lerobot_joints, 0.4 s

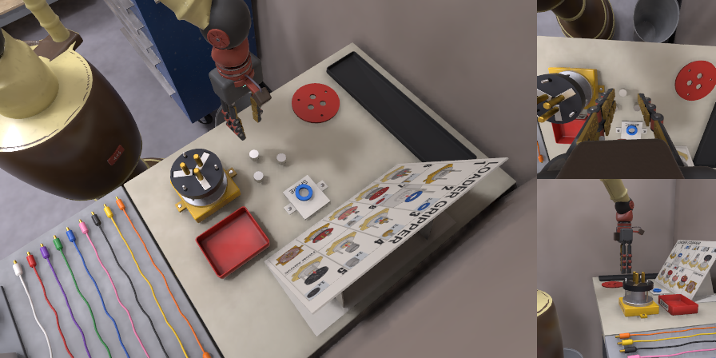R joints -16 13 31 90 0 45 -142, 576 163 141, 1 1 -100, 37 93 1, 45. Torso joints 255. Base. Camera 851 -189 784, -23 35 -91, 89 45 -5
{"j1.pos": -16.4, "j2.pos": 12.6, "j3.pos": 31.3, "j4.pos": 89.9, "j5.pos": 0.3, "j6.pos": 45.3, "j7.pos": -142.3, "grip.pos": 34, "t1.pos": 255.3, "forward.pos": 0.0, "left.pos": 0.0, "turn_left.pos": 0.0}

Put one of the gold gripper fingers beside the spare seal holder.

{"j1.pos": -7.8, "j2.pos": 5.4, "j3.pos": 30.4, "j4.pos": 95.2, "j5.pos": 0.0, "j6.pos": 48.5, "j7.pos": -147.9, "grip.pos": 18, "t1.pos": 255.3, "forward.pos": 0.0, "left.pos": 0.1, "turn_left.pos": 0.0}
